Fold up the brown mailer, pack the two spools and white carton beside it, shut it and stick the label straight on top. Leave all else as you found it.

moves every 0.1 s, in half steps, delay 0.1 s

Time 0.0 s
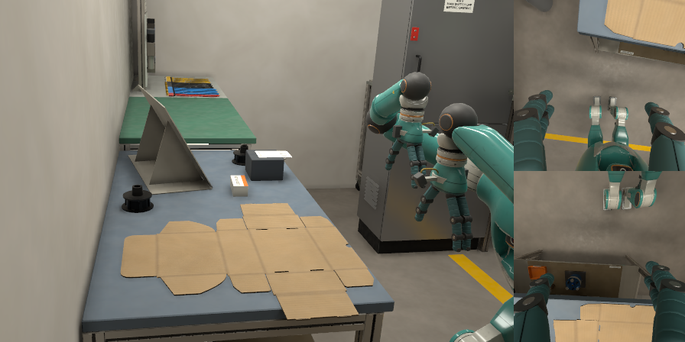C518 R603606581500600500530500405126t500425646i512574647m488574647e600583647 L602610504500600500472500596126t500575645i512426647m488426647e638586448

hold
R500496500 L500496500
R502486499e503486501 L502484499e504482501
R502472499e507470502 L503470501e507468502
R503460501e509460501 L503460501e508460504
R501452502501500502500e506458498 L500454500e506456506
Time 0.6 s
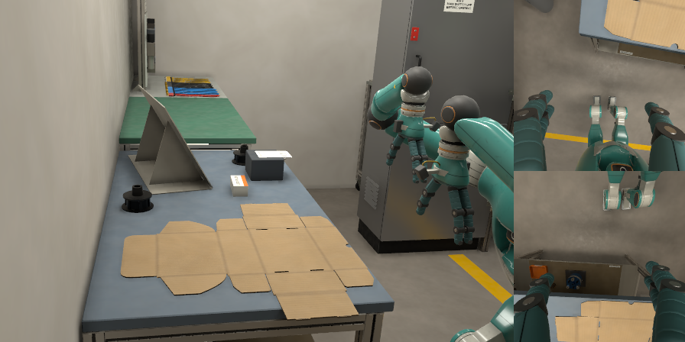C518 R603602581500600499530499405126t500425646i512574647m488574647e601579647 L602605504500600500472500596126t500575645i512426647m488426647e639583448

R500446500e507454496 L500446500e507452508
R500456500e506460498 L500456500501500502500e506458506
R500462500e506462500 L500462500e507462502
R500464500e507462502 L500464500e505462503
R500462500e507462502 L500462500e506460504
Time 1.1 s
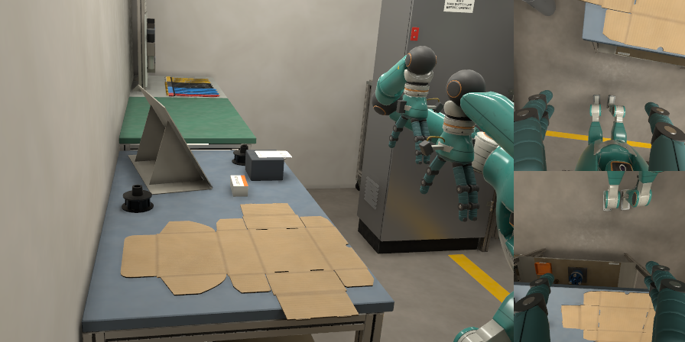C518 R603589581499600500530500405126t500425646i512574647m488574647e602568647 L602592504499600500472499596126t500575645i512426647m488426647e641571450

R500464500e504464501 L500464500e504462505
R500460500e504462501 L500460500e504460505
R500456500e507456502 L499456498e506456504
R500456500e507456502 L500456500498500501500e506456506
R500460500e507460502 L500462500e504458505
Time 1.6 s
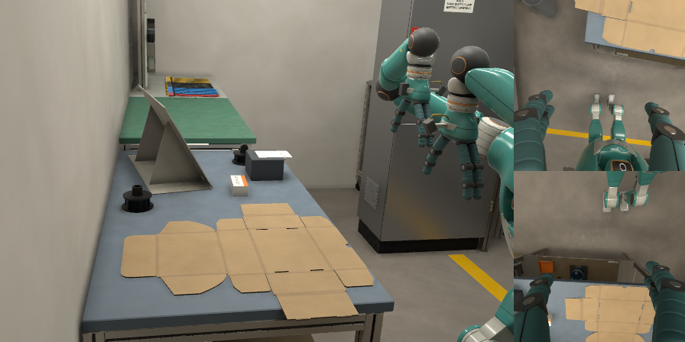C518 R603578581499600500530500405126t500425646i512574647m488574647e604557647 L603581504499600500472500596126t500575645i512426647m488426647e643560451

R498460501e506460500 L498462501500500500500e506460504
R497464499e504462501 L497464499e506462504
R499472498e506464504 L499472498e506466500
R499484498499500498500e506476504 L500486500501500497500e504478499
R498498501 L498498501
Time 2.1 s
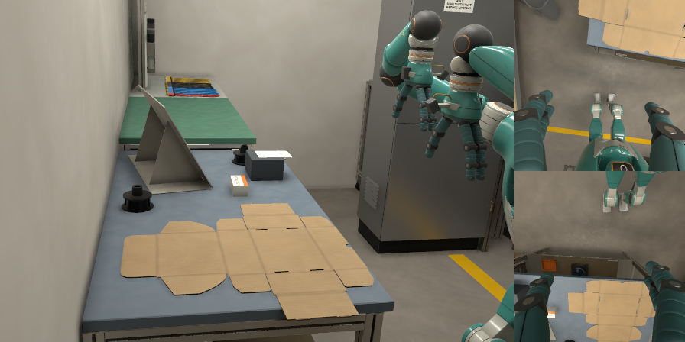C518 R603568581499600500530500405126t500425646i512574647m488574647e606546647 L602572504499600500472500596126t500575645i512426647m488426647e644549452

R498502501
L500498500
hold
hold
L500498500
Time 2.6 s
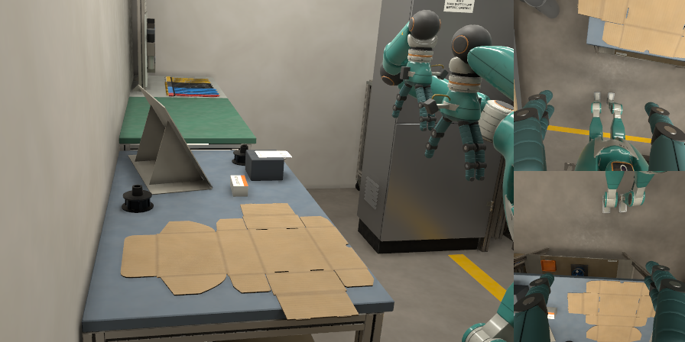C518 R603568581500600499530499405126t500425646i512574647m488574647e606545647 L602572504500600500472500596126t500575645i512426647m488426647e644548452

hold
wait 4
B502500500
B508499499
B519497496
B530495494
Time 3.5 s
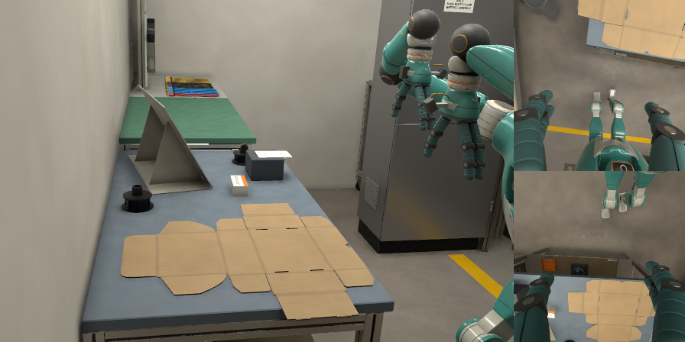C518 R601568581500600499529499404126t500425646i512574647m488574647e605545647 L600572504500600500472500596126t500575645i512426647m488426647e643548452

B541493493
B549492492
B556491490
B561490489
B564490488
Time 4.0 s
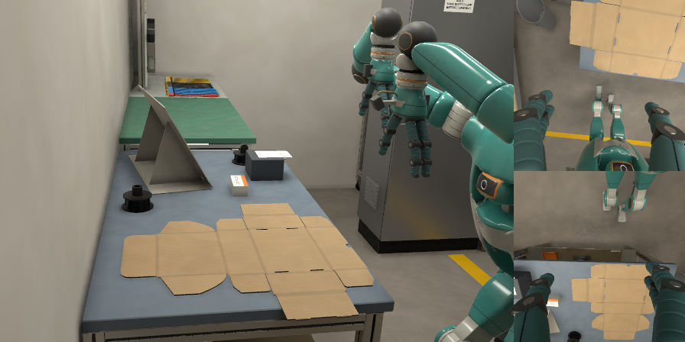C518 R576568581500600499526499404126t500425646i512574647m488574647e584545647 L573572504500600500475500597126t500575645i512426647m488426647e617548451

B564490488
B563490489
B560490489
B556491490
B549492491
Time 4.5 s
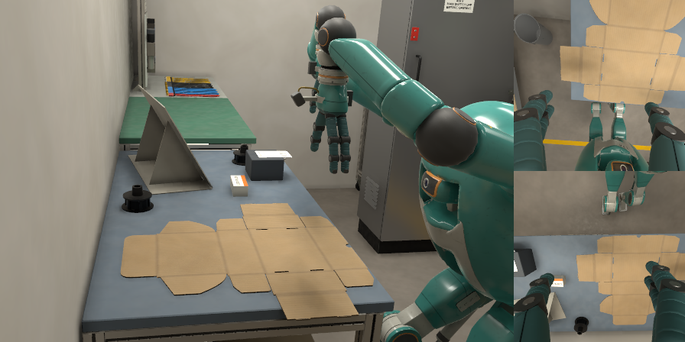C518 R545568582500600499522499403126t500425646i512574647m488574647e553545648 L538572506500600500479500598126t500575645i512426647m488426647e577548451

B540493493
B530495494
B520497496
B509499498
hold
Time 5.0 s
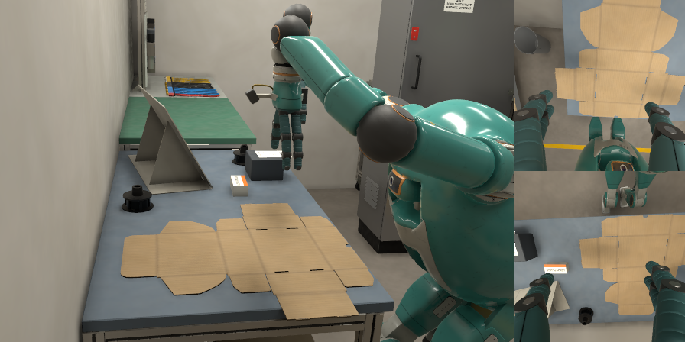C518 R524569584500600499520499402126t500425646i512574647m488574647e535545650 L516572508501600500481500598126t500575645i512426647m488426647e554548452

hold
hold
hold
hold
hold
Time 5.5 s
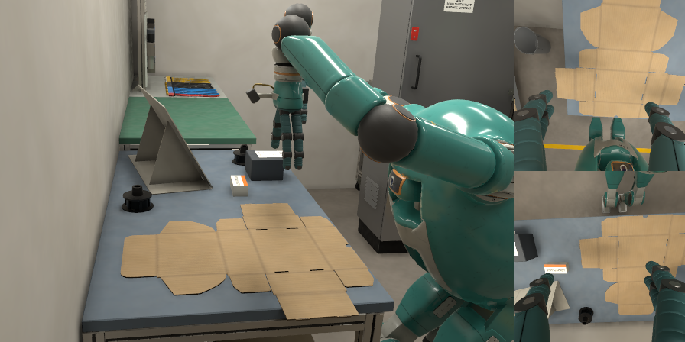C518 R525568584500600499520499402126t500425646i512574647m488574647e535545650 L516572508500600500481500598126t500575645i512426647m488426647e553548452

hold
hold
hold
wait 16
Rt500506500i500494500m500494500 L475528481503506503500t500493500i500507500m500507500e511502482
Rt500512500i500488500m500488500 L449558464506510506500t500488500i500512500m500512500e523496467
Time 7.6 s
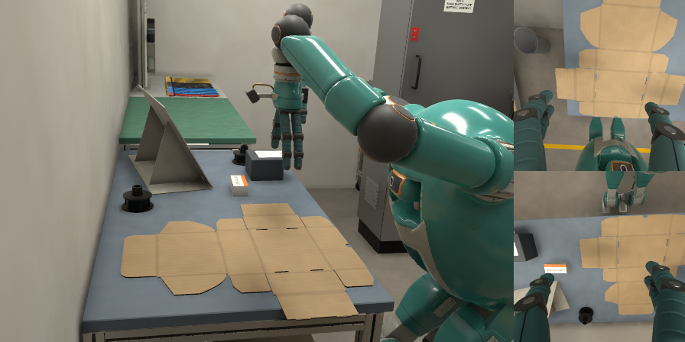C518 R525568584500600499520499402126t500425646i512574647m488574647e535545650 L516573507500600501482499598126t500575645i512426647m488426647e553548452

L437570455506512506500t500488500i500512500m500512500e523500467
Rt500510499i500490499m500490499 L437566455506512506500t500490500i500511500m500511500e513516475
Rt500507500i500491500m500491500 L439566454507512508500t500493500i500511500m500511500e505532477
Rt500506500i500496500m500496500 L440568456509512508500t500495500i500511500m500511500
Rt500502500 L439566454509510508500t500495500i500511500m500511500
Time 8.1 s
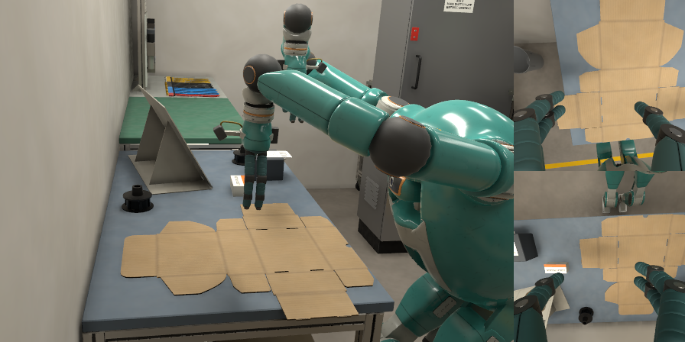C518 R525568584500600499520499402099t500441646i512557647m488557647e535545650 L499591496495600507493492599097t500559646i512444647m488444647e557552444

Rt500502501i500494500m500494500 L439566454507510508500t500494499i500511498m500511498
Rt500498500i500498500m500498500 L440566456505512509500t500493500i500511494m500511494
Rt500502500i500499500m500499500 L439568459507512508500t500492500i500512489m500512489
Rt500513500i500492500m500492500 L438568457507512508500t500491499i500513486m500513486
Rt500503500i500501500m500501500 L443562459506510506500t500491495i500510489m500510489
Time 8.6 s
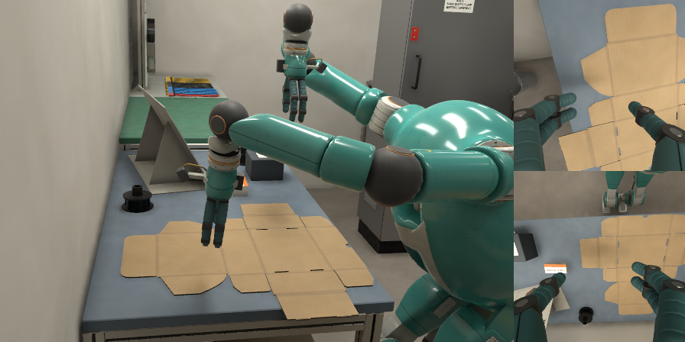C518 R525568584500600499520499402094t500443646i512554647m488554647e535545650 L481610484490598516505485599069t500550646i512463639m488463639e555563443

Rt500506500i500495500m500495500 L467538475504506505500t500491492i500503494m500503494
Rt500495499i500504500m500504500 L489512493t500491489i500502498m500502498
Lt500488489
Lt500490498i500505499m500505499
L500500500t500503504i500501500m500501500
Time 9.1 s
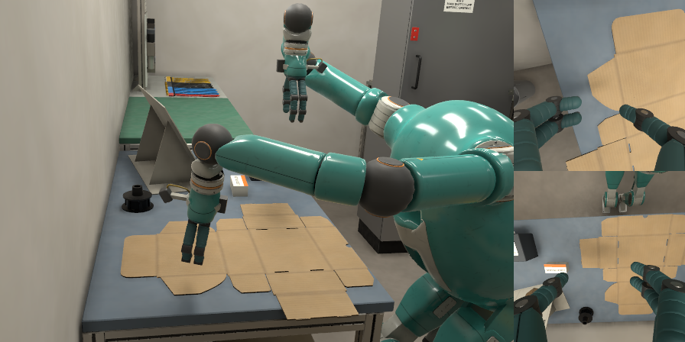C518 R525568584500600499520499402090t500446646i512553647m488553647e535545650 L475616480487597519509482598046t500533633i512470631m488470631e553569445

Lt500502500
Lt500500494
R497502499 Lt500496493i500499500m500499500
R491506492499502503500 Lt500497497i500503499m500503499
R485510486498504507500 Lt500492498i500508497m500508497
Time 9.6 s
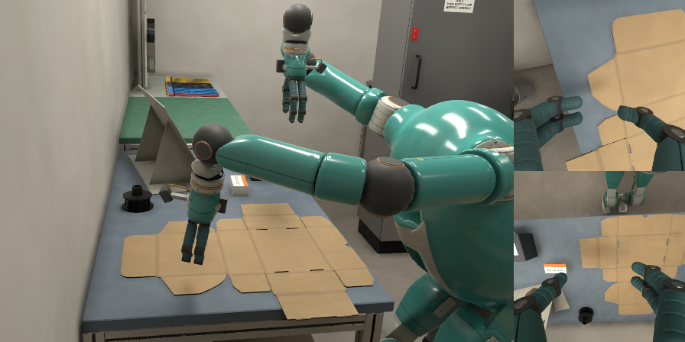C518 R524569584500600499520499402092t500445645i512554647m488554647e535545650 L475616480487597519509482598043t500531630i512471631m488471631e553569445

R481512481497504509500e499496498 Lt500499499i500500499m500500499
R474514477494506513500e502494499 Li500497501m500497501
R468518472492506515500e499498498 Lt500503500
R461522469493506517500e496500493
R454524462492506519500e496498493
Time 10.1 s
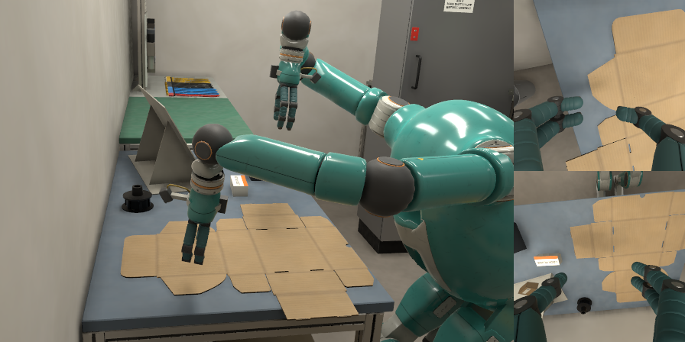C518 R517573577489599495515497401092t500445645i512554647m488554647e534545648 L475616480487597519509482598041t500530629i512471631m488471631e553568445

R449524458489506525500e496498493
R446524454488504527500e493502492
R441524452486502530500e492502488
R437524447486498534500e494498487
R438520444486494536500e494498487
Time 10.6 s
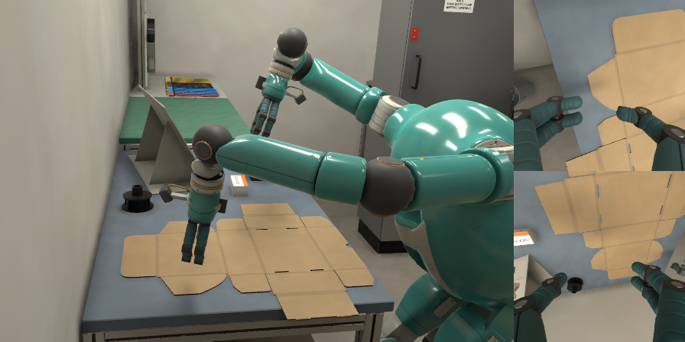C518 R501579565465593486513489401092t500445645i512554647m488554647e532545645 L475616480487597519509482598042t500530629i512471631m488471631e553568445

R441518441487490538500e491500486
R444514436485484538500e492502488
R451512432484478541500e494500487
R460512429484474541500e494500487
R471508429482470537500e497496490
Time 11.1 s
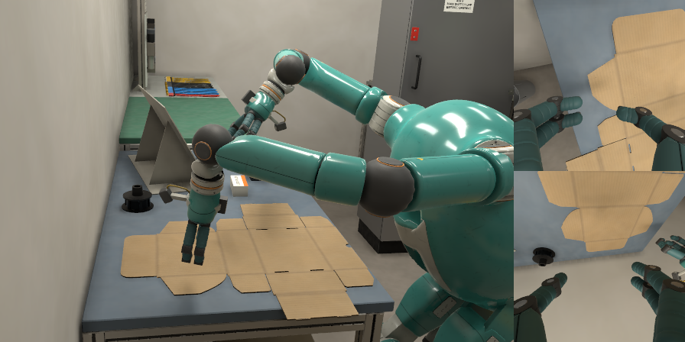C518 R486584547439572468531484406092t500445645i512554647m488554647e530544641 L475616480487597519509482598042t500530629i512471631m488471631e553568445

R481510435479468532500e501494497
R491510446476468524500e504498507
R500510462475468514500e509498516
R506512479475470506500e514498525
R514516491474470498500e516502531
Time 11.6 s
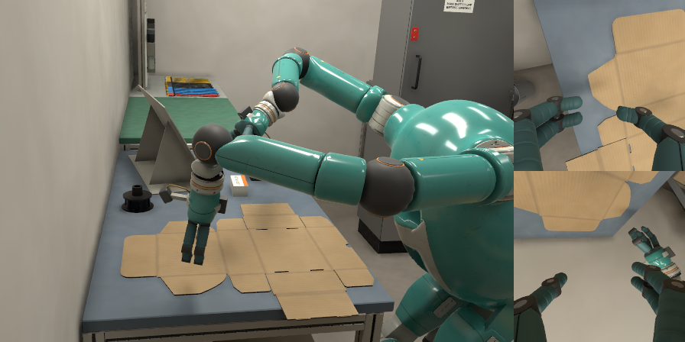C518 R483586532439548437560476423092t500445645i512554647m488554647e530543641 L475616480487597519509482598042t500530629i512471631m488471631e553568445

R523524499477468493500e516504531
R534524502482466491500e517498526
R550522499490458495500e514496519
R567516487497446505500e507496510
R584508475504434520500e499492492
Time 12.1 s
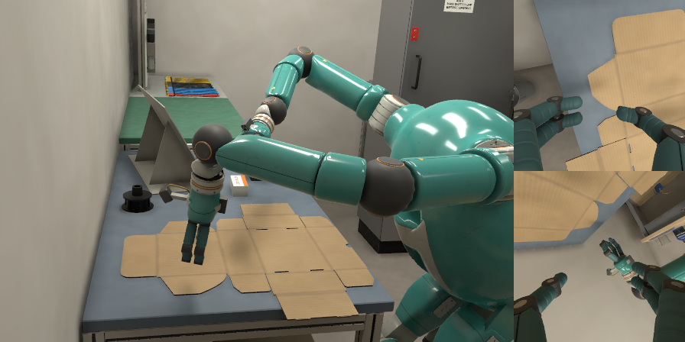C518 R493591530467539414580463453092t500445645i512554647m488554647e534543648 L475616480487597519509482598042t500530629i512471631m488471631e553568445

R598502465510424537500
R606508464516416550500
R598512471515416554500e482492464
R586522485518420555500e482496464
R574534502520424555500e486490463
